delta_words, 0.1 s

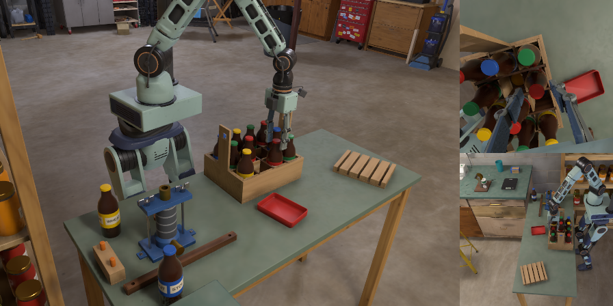R 190 604 1178, 1 100 0, 62 -1 -79, 58. Base. Camera 779, 2 49 87, 100 -5 0

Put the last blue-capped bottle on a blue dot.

R left 5 up 25 near 11 tipaway 0 B500500500
